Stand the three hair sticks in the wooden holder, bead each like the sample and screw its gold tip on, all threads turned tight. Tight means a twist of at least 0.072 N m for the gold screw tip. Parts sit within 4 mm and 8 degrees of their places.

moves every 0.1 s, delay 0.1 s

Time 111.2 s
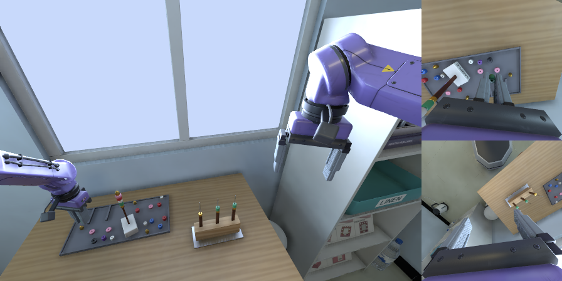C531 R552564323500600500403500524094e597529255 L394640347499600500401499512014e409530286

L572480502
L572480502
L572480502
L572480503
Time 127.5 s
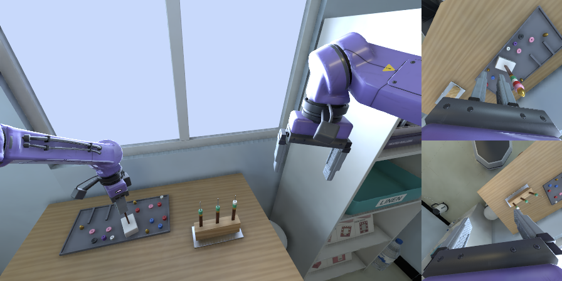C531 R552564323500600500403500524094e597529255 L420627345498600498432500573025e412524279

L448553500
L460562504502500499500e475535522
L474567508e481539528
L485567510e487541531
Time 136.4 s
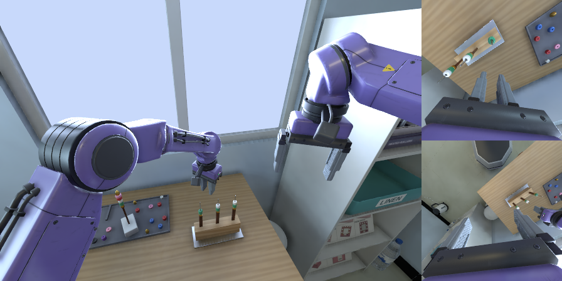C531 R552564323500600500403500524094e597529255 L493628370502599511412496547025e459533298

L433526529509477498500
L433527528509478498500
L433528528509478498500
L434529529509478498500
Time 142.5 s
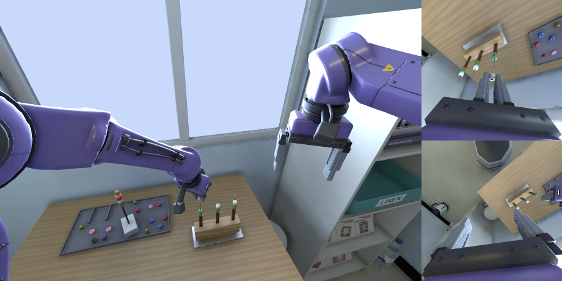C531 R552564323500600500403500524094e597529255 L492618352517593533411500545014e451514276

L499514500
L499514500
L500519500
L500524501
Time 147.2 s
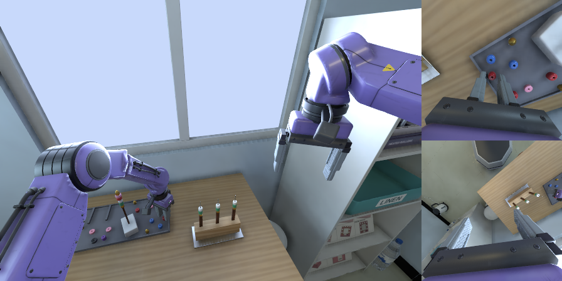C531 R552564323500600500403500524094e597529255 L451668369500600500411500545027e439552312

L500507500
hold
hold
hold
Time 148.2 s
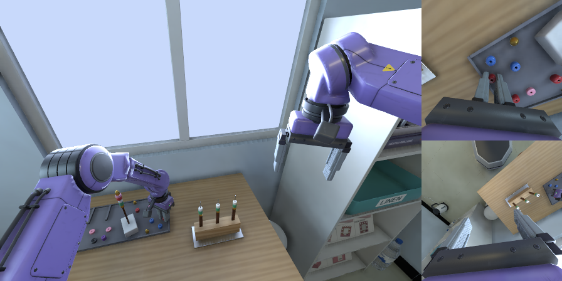C531 R552564323500600500403500524094e597529255 L451670369500600500411500545017e439554313

L501487500
L506474501
L514463503e500479491
L529457505e508479491
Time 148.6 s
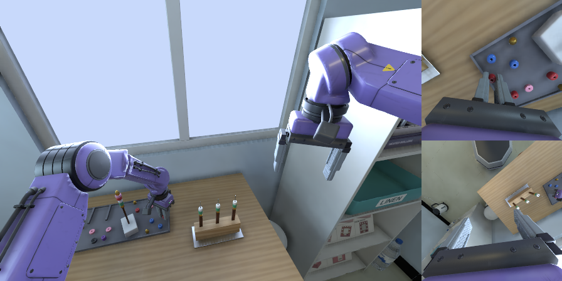C531 R552564323500600500403500524094e597529255 L452664370500600501411500545017e439550311

L542456508499500500500e517483492
L551457510
L554457512
L554456512
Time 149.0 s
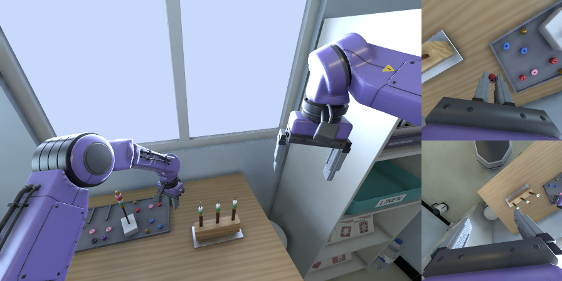C531 R552564323500600500403500524094e597529255 L466650372500600500411500545017e446545309

L554454511
L555454505
L555456498
L557459491
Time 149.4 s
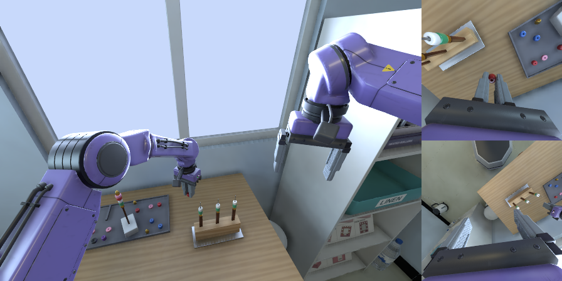C531 R552564323500600500403500524094e597529255 L483636375500600500411500545017e454542306

L557462485
L558464480
L558466476
L558467474
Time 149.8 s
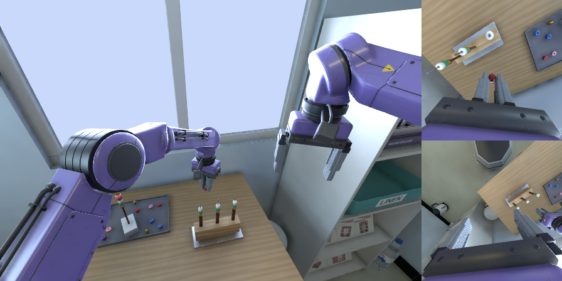C531 R552564323500600500403500524094e597529255 L501624370500600500411500545017e463539302

L557468473
L553471473
L548475475
L535487481
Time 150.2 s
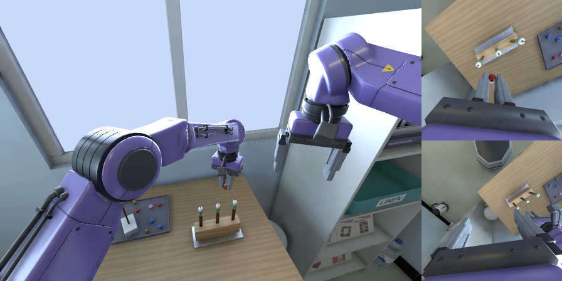C531 R552564323500600500403500524094e597529255 L519614362500600500411500545017e471537296

L523498488
L511504494
hold
hold
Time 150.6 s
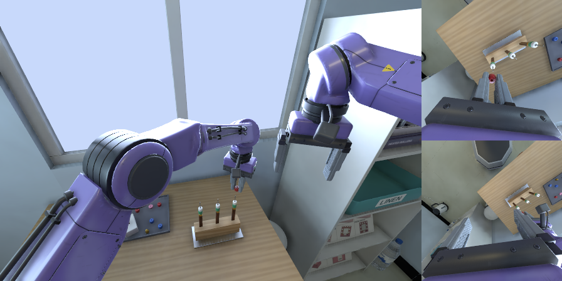C531 R552564323500600500403500524094e597529255 L524614359500600500411500545017e474537295

hold
hold
L498506500
L497512500
L496517500
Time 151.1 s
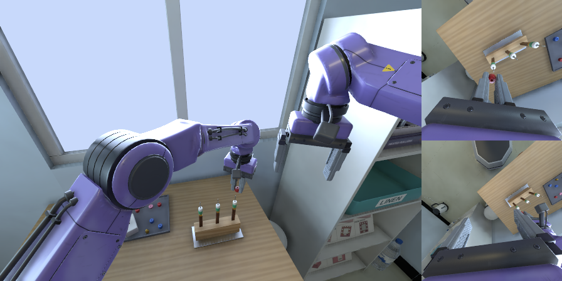C531 R552564323500600500403500524094e597529255 L524616358500600500411500545017e474537295

L497518499
L498517499
L499517499
L500519500
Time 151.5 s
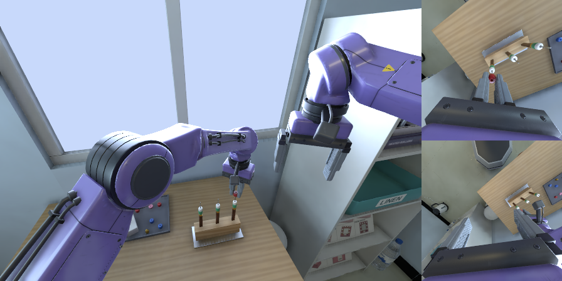C531 R552564323500600500403500524094e597529255 L524621358500600500411500545017e474539296

L500521500
L501518500
L500513500
L500507499
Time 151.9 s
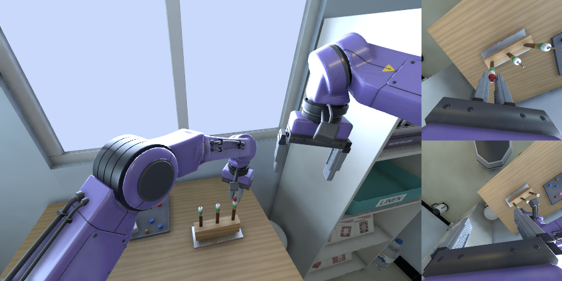C531 R552564323500600500403500524094e597529255 L524627358500600500411500545017e475541297

hold
hold
L500500500
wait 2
L500500500500500499511
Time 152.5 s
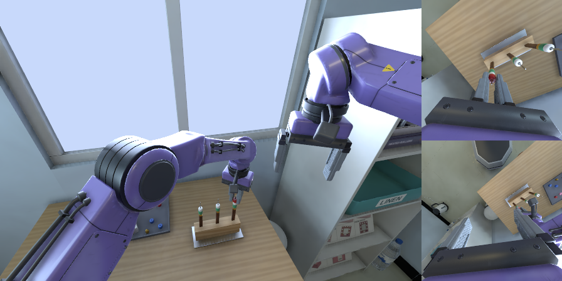C531 R552564323500600500403500524094e597529255 L524628358500600500411500545017e475541297

hold
hold
hold
L500496500
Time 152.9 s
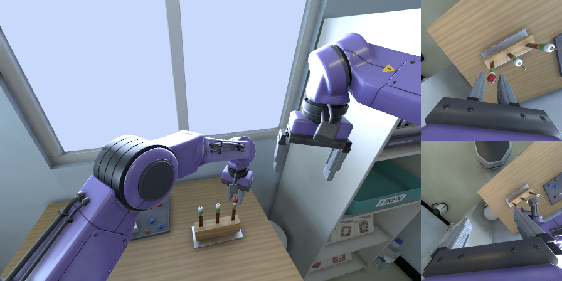C531 R552564323500600500403500524094e597529255 L524628358501600500411501545028e475541297

L500490500
L500478500
L498464500
L486464504500501500500
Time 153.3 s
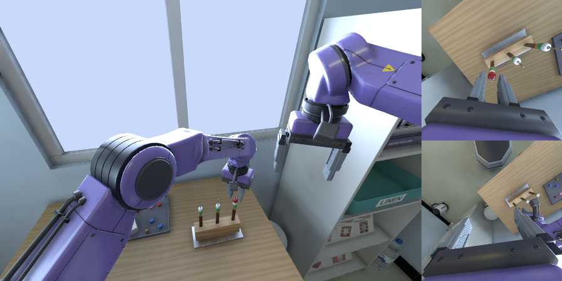C531 R552564323500600500403500524094e597529255 L523622358501600500411501545028e474539296

L467477512500503500500
L449497518500504501500
L438512523500504501500
L434520523500503500500
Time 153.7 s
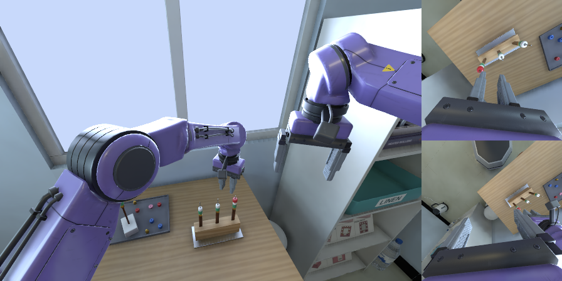C531 R552564323500600500403500524094e597529255 L511618363500600500412500548028e467535297

L434524523500503500500
L435526522500503500500
L435527522500503500500
L435528522500503501500
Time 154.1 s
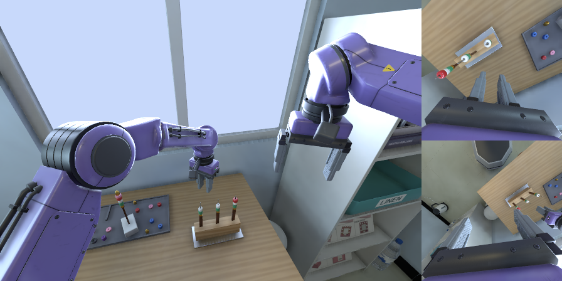C531 R552564323500600500403500524094e597529255 L488627371501600500414501551028e456536302

L435528523500503501500
L435529523500503501500e466519516
L435529523500503500500
L436530522501504500500
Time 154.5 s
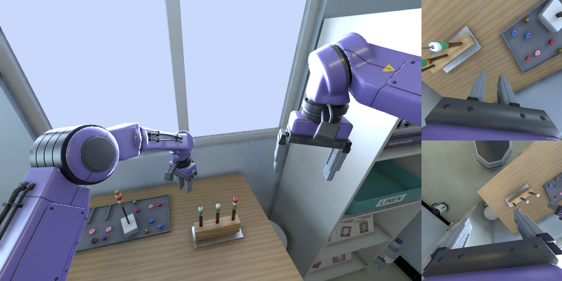C531 R552564323500600500403500524094e597529255 L470635377500600499416501554028e445541307

L437531522
L439535521501504500500
L441539520500503501500
L450545517500503501500
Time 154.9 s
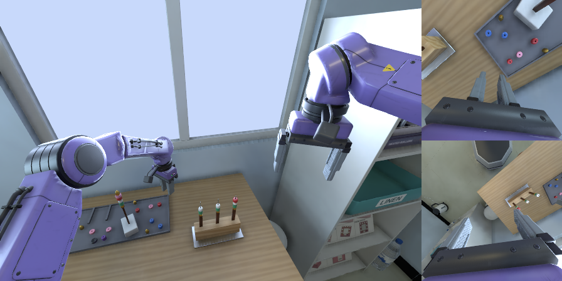C531 R552564323500600500403500524094e597529255 L451645384501600500418501557028e436551311

L463549512500503501500
L478547508
L490538504501502500500
L497525501
